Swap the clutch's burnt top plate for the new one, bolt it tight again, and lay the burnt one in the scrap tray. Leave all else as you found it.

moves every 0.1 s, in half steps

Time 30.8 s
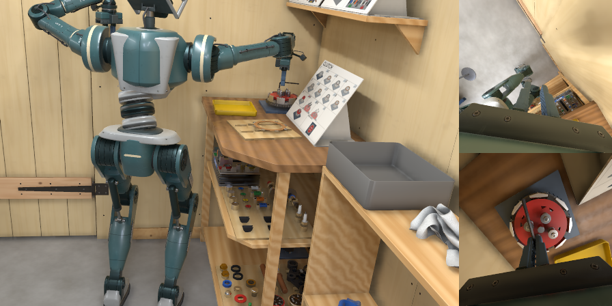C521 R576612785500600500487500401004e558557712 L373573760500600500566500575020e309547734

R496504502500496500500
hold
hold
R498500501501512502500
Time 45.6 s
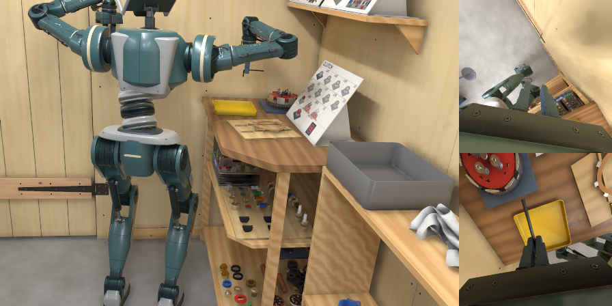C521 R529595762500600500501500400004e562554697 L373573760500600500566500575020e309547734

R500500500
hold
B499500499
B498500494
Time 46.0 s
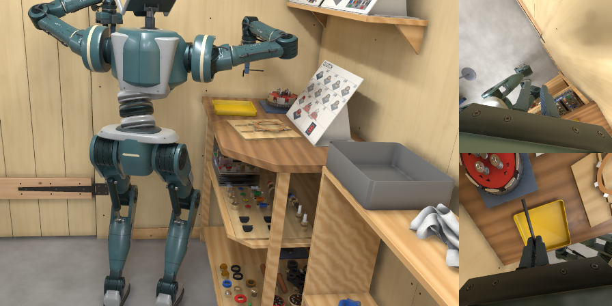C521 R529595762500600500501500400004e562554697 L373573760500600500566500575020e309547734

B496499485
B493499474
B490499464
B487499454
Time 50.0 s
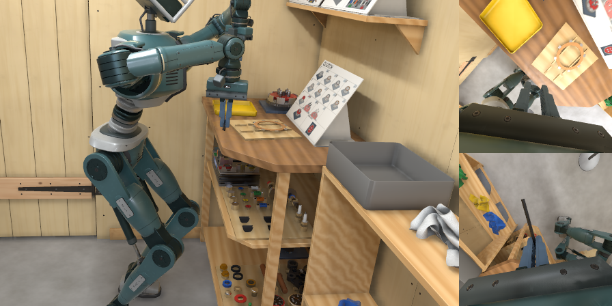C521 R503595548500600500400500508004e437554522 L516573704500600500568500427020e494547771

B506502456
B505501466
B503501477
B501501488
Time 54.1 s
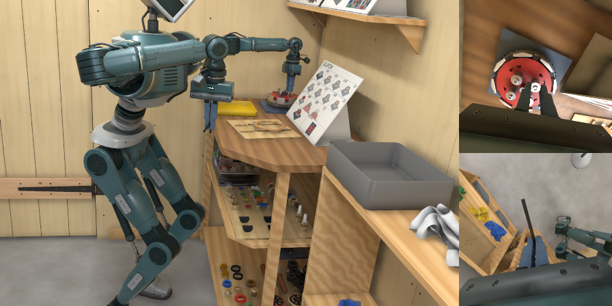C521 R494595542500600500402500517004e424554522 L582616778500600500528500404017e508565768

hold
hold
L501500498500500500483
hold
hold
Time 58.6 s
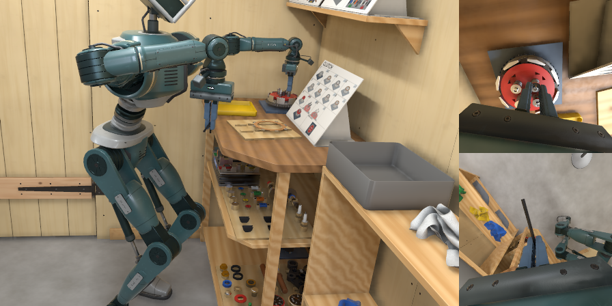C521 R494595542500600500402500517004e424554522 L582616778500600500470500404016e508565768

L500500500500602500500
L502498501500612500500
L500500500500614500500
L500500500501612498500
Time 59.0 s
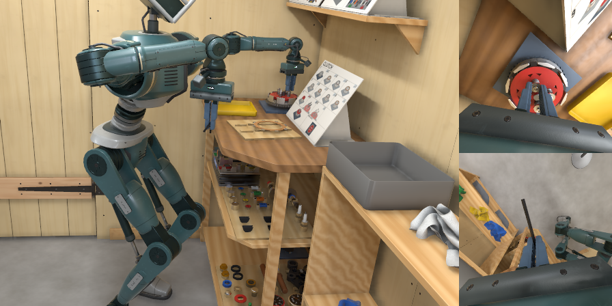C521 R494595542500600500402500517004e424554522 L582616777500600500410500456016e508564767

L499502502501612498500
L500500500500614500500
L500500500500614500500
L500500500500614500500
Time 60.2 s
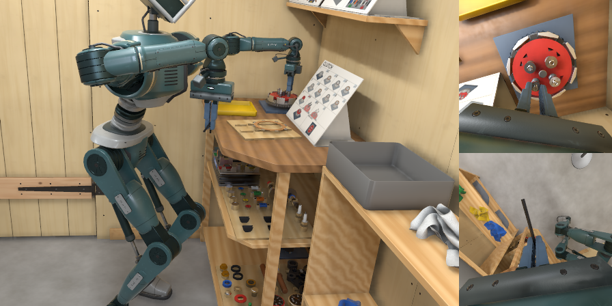C521 R494595542500600500402500517004e424554522 L582616778500600500546500589016e508565768

L500500500500612500500
L500500500500612500500
L500500500500614500500e498492499
L500500500500614500500
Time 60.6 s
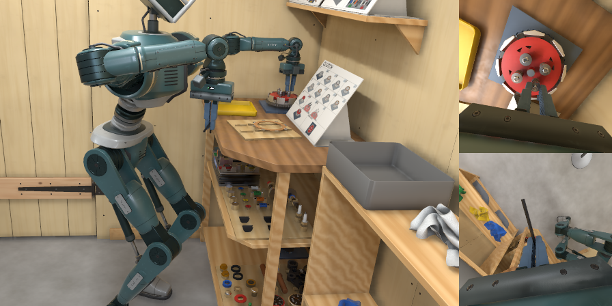C521 R494595542500600500402500517004e424554522 L582616778500600500597500526016e508565768

L500498500500614500500
L500500500500612500500
L500502500500612500500
L500500500500614500500
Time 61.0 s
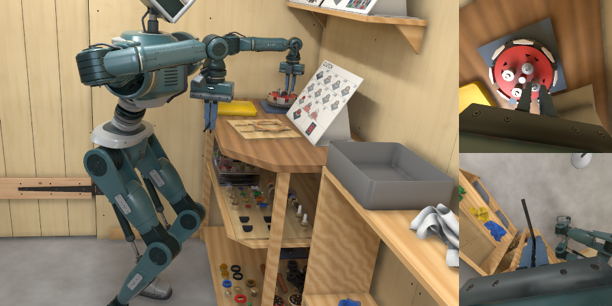C521 R494595542500600500402500517004e424555522 L582616777500600500584500446016e508565768

L500500500500614500500
L500500500500612500500
L500500500500588500500
L500500500500544500500
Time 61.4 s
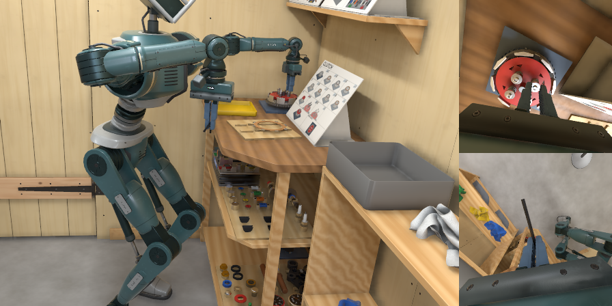C521 R494595542500600500402500517004e424555522 L582616777500600500530500404016e508565768

hold
hold
L500500500500500500484
hold
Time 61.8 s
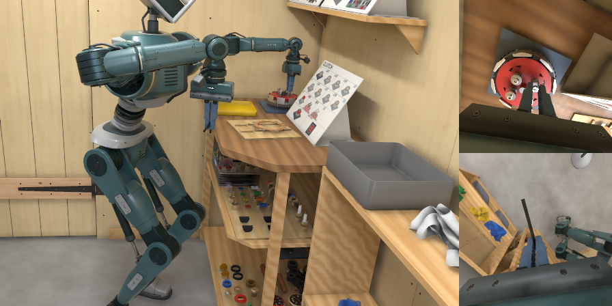C521 R494595542500600500402500517004e424554522 L582616778500600500528500404009e508566768

hold
hold
L500500500500492500500
L500500500500454500500
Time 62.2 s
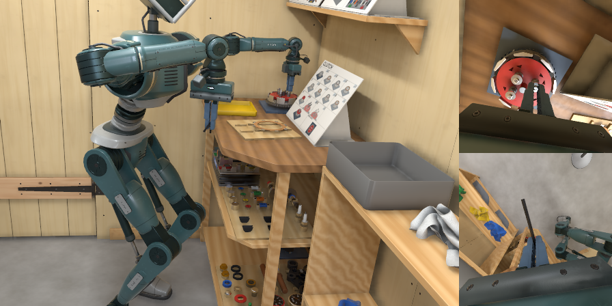C521 R494595542500600500402500517004e424555522 L582616778500600500534500406008e508566768

L500500500500412500500
L500500500500390500500e500494500
L501500498500388500500
L501500498500388500500
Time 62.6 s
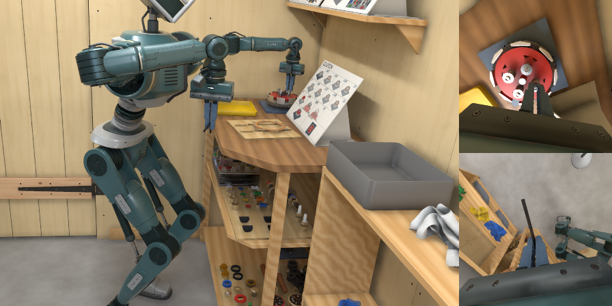C521 R494595542500600500402500517004e424554522 L582616778500600501590500457008e508565768

L501500498500386500500
L501500498498386499500
L503500499498388499500
L503500499500388500500
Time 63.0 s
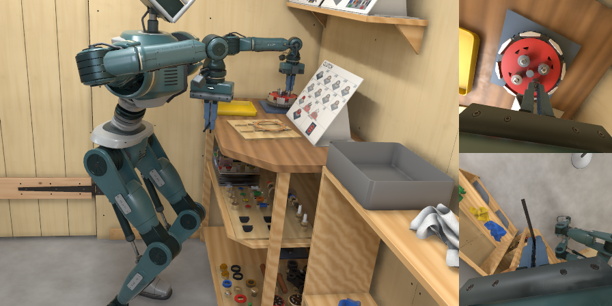C521 R494595542500600500402500517004e424554522 L582616778500600500592500538008e508565768

L503500499500386500500
L503500499500386500500e501494498
L503500499501386498500
L503500499501388498500
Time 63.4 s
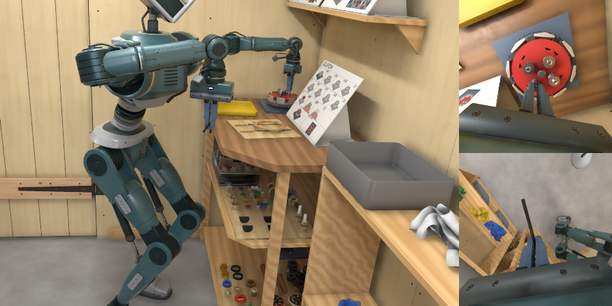C521 R494595542500600500402500517004e424554522 L582616778500600500534500594008e508565768

L503500499500388500500
L504500500500386500500
L504500500501386498500
L504500500501386498500
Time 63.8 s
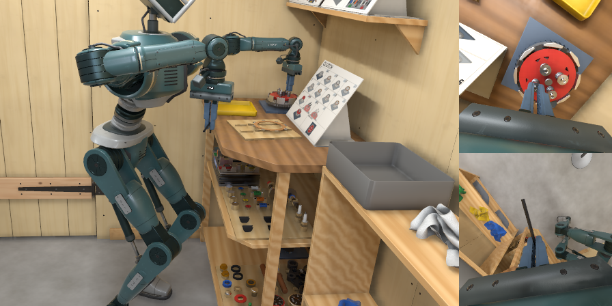C521 R494595542500600500402500517004e424554522 L582616778499600500453500588008e508565768

L504500502501388498500
L504500502500388500500e501496498
L504500502500386500500
L504500502500386500500
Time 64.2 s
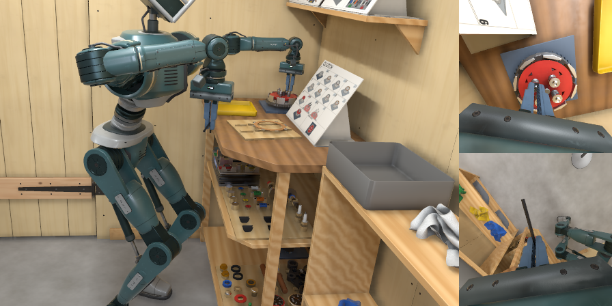C521 R494595542500600500402500517004e424554522 L582615777499600499403500525008e508565768

L502500501503386499500
L502500501502386501500
L502500501500388500500
L502500501500388500500e498496499
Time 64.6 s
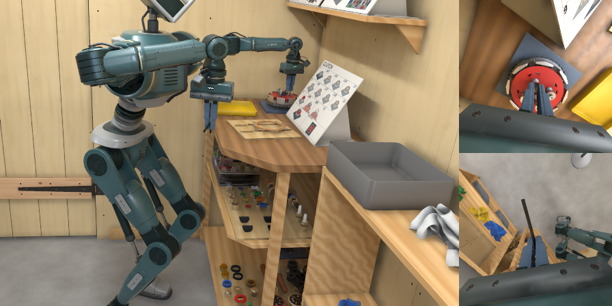C521 R494595542500600500402500517004e424554522 L582615777500600500416500445008e508565768

L502500501500386500500
L502500501500386500500
L502500501500394500500
L500500500500434500500
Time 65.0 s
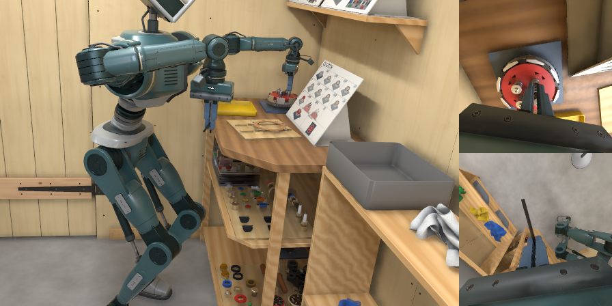C521 R494595542500600500402500517004e424554522 L582615778500600500479500402008e508565768

L500500500500476500500
L500500500500496500500
hold
L500500500500500500510
L500500500500500500508
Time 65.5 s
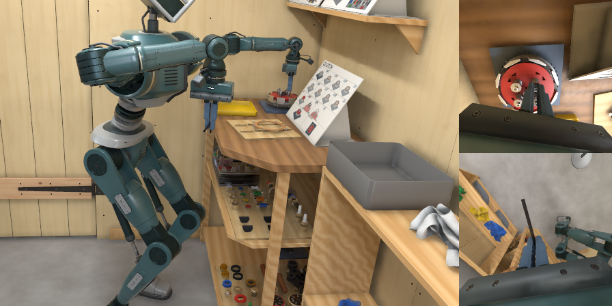C521 R494595542500600500402500517004e424554522 L582615778500600500483500401011e508565768

hold
hold
L500500500500508500500
L500500500500550500500
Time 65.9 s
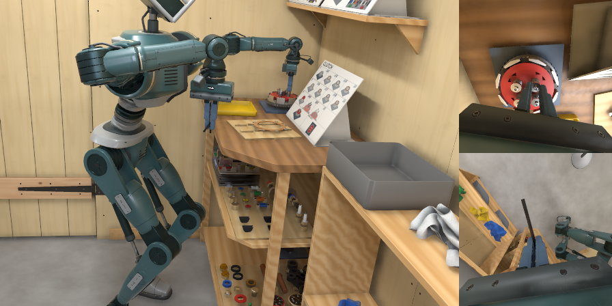C521 R494595542500600500402500517004e424554522 L582615778500600500481500402016e508565768

L500500500500594500500
L500500500500616500500
L500502500500622500500e501494498
L500502500500622500500
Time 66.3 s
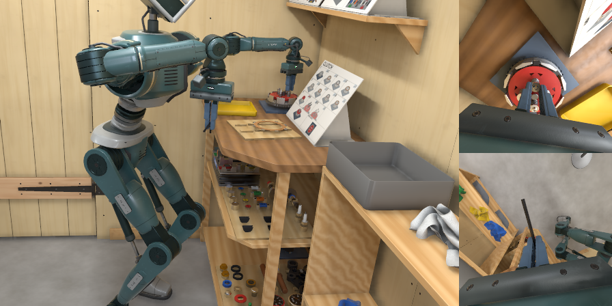C521 R494595542500600500402500517004e424554522 L582616778500600500418499443016e508565768

L500498500501622498500
L500500500500622500500
L499500502500622500500
L502500501500622500500
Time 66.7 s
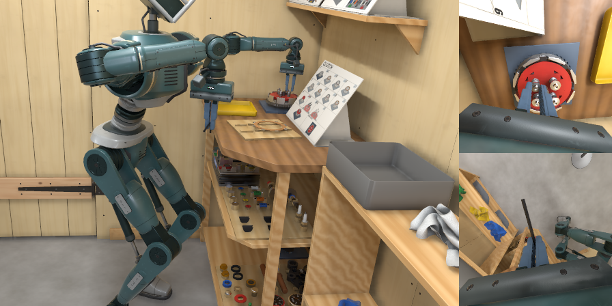C521 R494595542500600500402500517004e424554522 L582615778500600500404500529016e508565768

L500500500500622500500
L500500500500622500500
L500500500498622499500
L500500500498622499500e496494500
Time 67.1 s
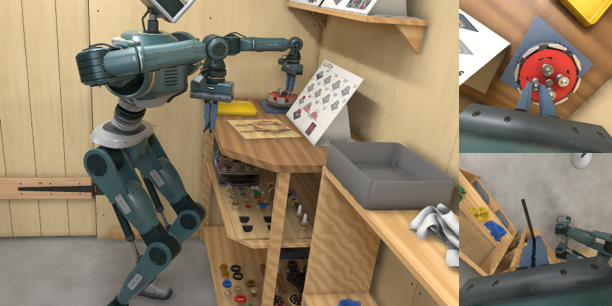C521 R494595542500600500402500517004e424554522 L582615778499600500452500588016e508565768

L500500500501622498500
L500500500501622498500
L500500500500622500500
L500500500500622500500
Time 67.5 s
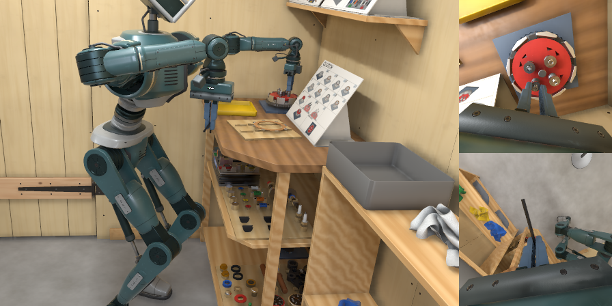C521 R494595542500600500402500517004e424554522 L582616778500600500539500592016e508565768

L500500500500620500500
L500500500500620500500
L500500500500622500500
L500500500500622500500
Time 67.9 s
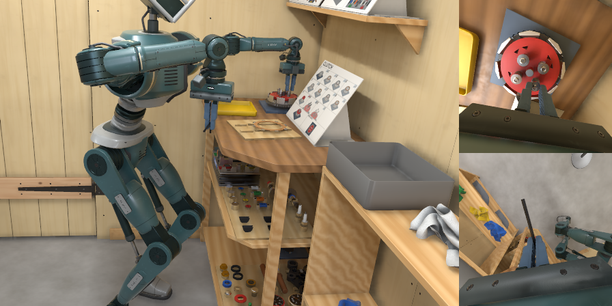C521 R494595542500600500402500517004e424554522 L582615778500600500599500516016e508565768

L500500500500622500500e498494499
L500500500500622500500
L500500500500622500500
L500502500500622500500
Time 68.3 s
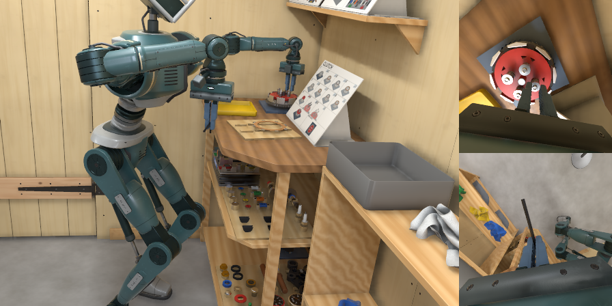C521 R494595542500600500402500517004e424554522 L582615778500600500574500433016e508565768

L500500500500614500500
L500498500500572500500
L500500500500526500500
L500500500500504500500
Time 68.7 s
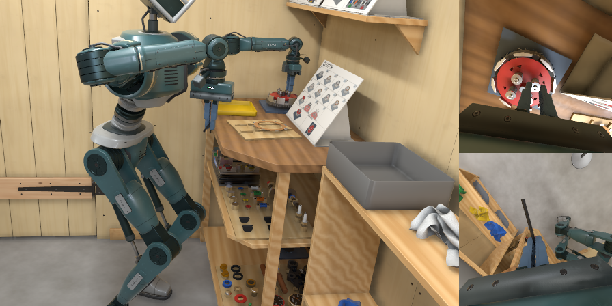C521 R494595542500600500402500517004e424554522 L582615778500600500529500404016e508565768

L500500500
L500500500500500500484
hold
hold
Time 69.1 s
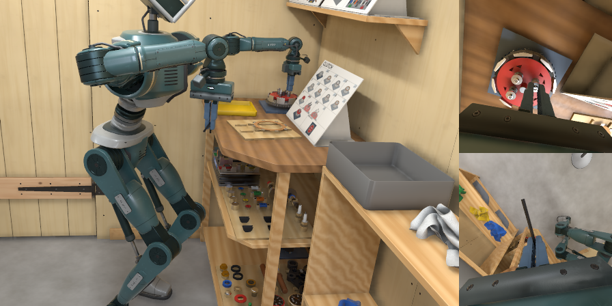C521 R494595542500600500402500517004e424554522 L582615778500600500529500404009e508565768

hold
L500500500500492500500
L500500500500450500500
L500500500500404500500
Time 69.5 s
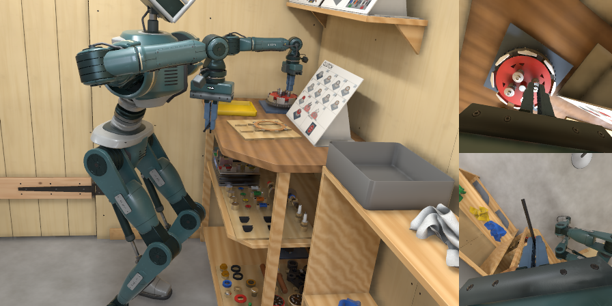C521 R494595542500600500402500517004e424554522 L582615778500600500551500414009e508565768

L500500500500382500500
L501500498500380500500e503494499
L501500498500380500500
L501500498500378500500
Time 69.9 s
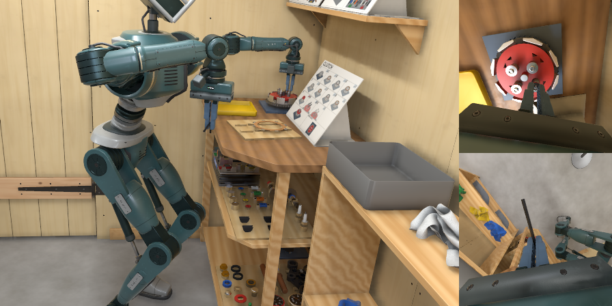C521 R494595542500600500402500517004e424554522 L582615778500600501599500485009e508565768

L501500498500378500500
L503500499500378500500
L503500499500378500500
L503500499501378498500
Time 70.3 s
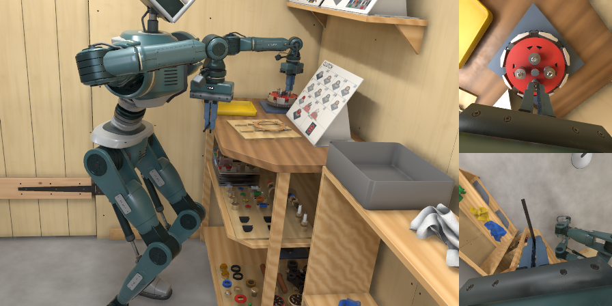C521 R494595542500600500402500517004e424554522 L582615778499600500573500568009e508565768

L503500499501378498500e497494501
L503500499501378498500
L503500499501378498500
L504500500501378498500
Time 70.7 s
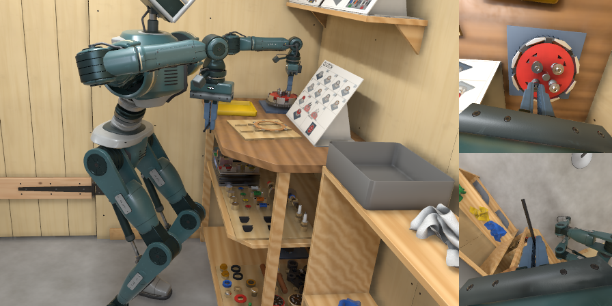C521 R494595542500600500402500517004e424554522 L582615778499600500492500600009e508565768

L504500500500378500500
L504500500500378500500
L504500502501378498500
L504500502501378498500
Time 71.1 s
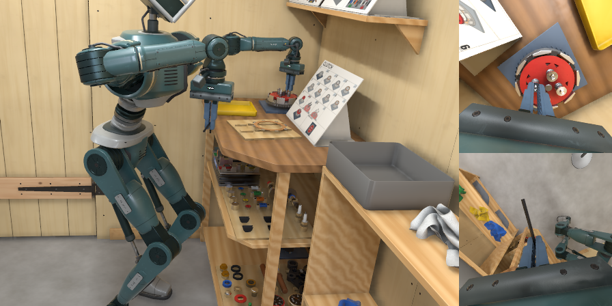C521 R494595542500600500402500517004e424554522 L582615777499600500417499556009e508565768

L504500502501378498500e500492500
L504500502501378498500
L502500501502378501500
L502500501500378500500
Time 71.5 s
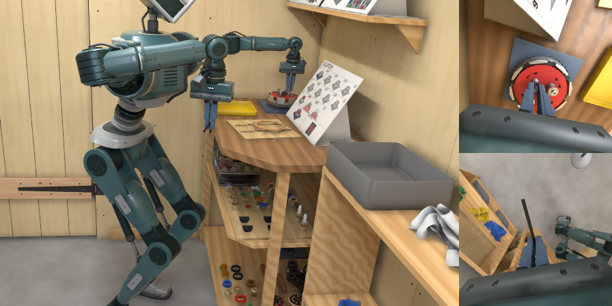C521 R494595542500600500402500517004e424555522 L582615777500600500404500471009e508564768

L502500501500378500500
L502498501500378500500
L500496500500378500500
L500496500500386500500
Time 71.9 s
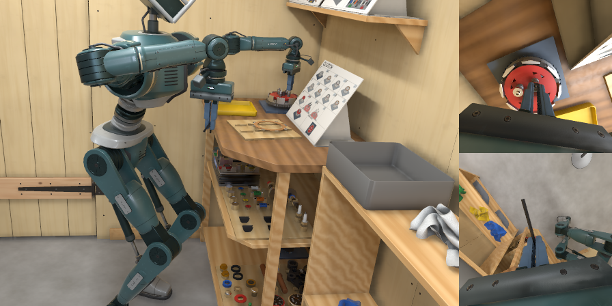C521 R494595542500600500402500517004e424554522 L582615777500600500463500407009e508565768

L499498502500428500500
hold
L500500500500496500500
hold
hold
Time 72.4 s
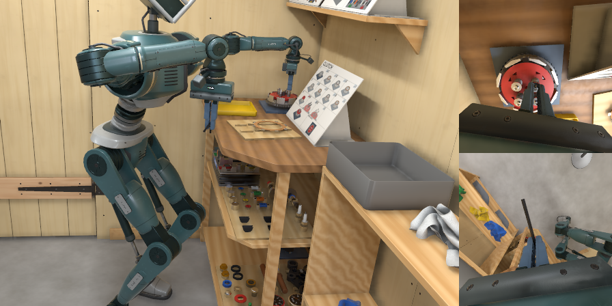C521 R494595542500600500402500517004e424555522 L582615778500600500484500401009e508565768

L500486500
L500470500
L498454495
L492450488500506500500
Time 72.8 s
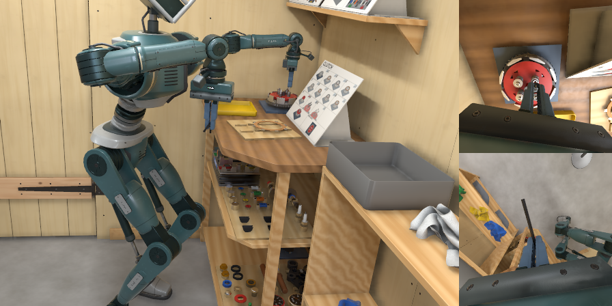C521 R494595542500600500402500517004e424555522 L582609777500600500484500401009e508563768

L486468481500536500500
L481492473500570500500
L477514467500592500500e474504520
L473524461499598502500
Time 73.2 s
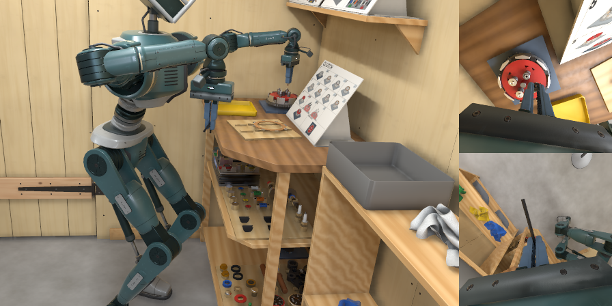C521 R494595542500600500402500517004e424554522 L579606772501600500443500418009e504563771

L472528458499600502500
L471532455500600500500
L471532455500600500500
L471530455500600500500
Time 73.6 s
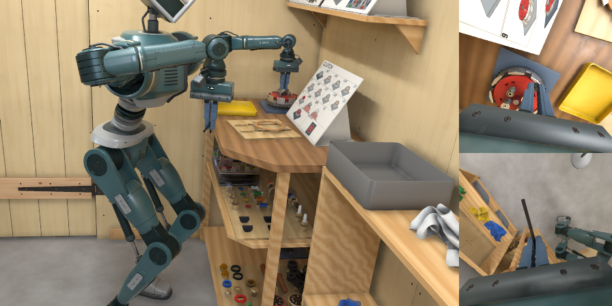C521 R494595542500600500402500517004e424554522 L572612762500600500402500478009e499566774

L471530455500600500500
L471532455499600502500
L470532457499600502500
L471530455498600499500
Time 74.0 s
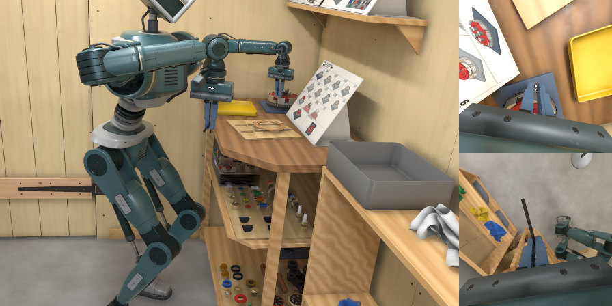C521 R494595542500600500402500517004e424554522 L566619753500600501413499550009e495568776

L474530459498600499500
L476534464500594500500
L481542473499566502500
L488548482499532502500
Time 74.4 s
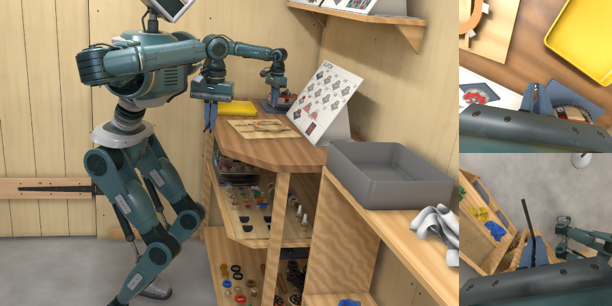C521 R494595542500600500402500517004e424554522 L561625746500600501457500590009e493569777

L495544491500512500500
L499536497
L500526500
L500520500
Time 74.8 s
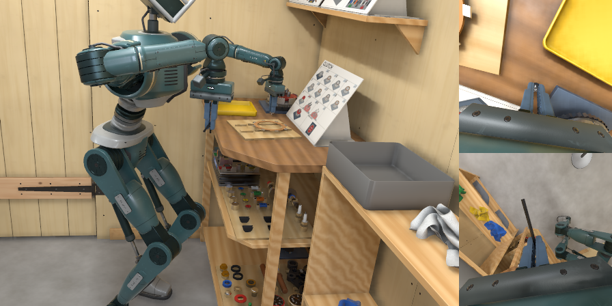C521 R494595542500600500402500517004e424554522 L560635744500600501465499594009e494570777

L500512500
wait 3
L500502500
hold
hold
L500500500500500500510
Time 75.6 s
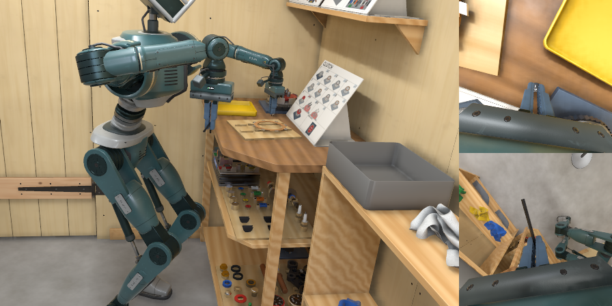C521 R494595542500600500402500517004e424554522 L560636744500600501465499594009e494570777

L500500500500500500508
L499498502
L499494502
L500482500
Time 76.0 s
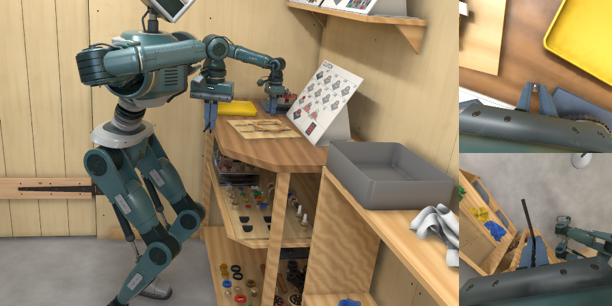C521 R494595542500600500402500517004e424554522 L560635744500600501465499594017e494570777

L500470500
L502454505
L502442510500504500500
L505448519500528500500
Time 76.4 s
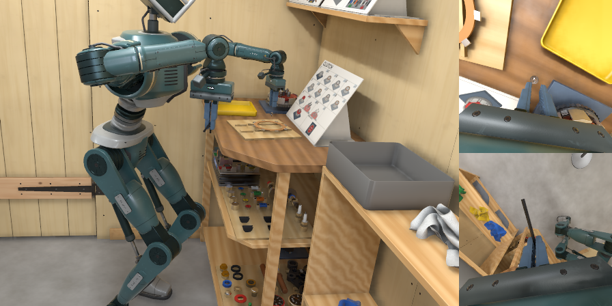C521 R494595542500600500402500517004e424554522 L561626745500600501466499594017e493570777

L508460527499558502500
L510472534499582502500
L510478539500594500500
L510480543500600500500
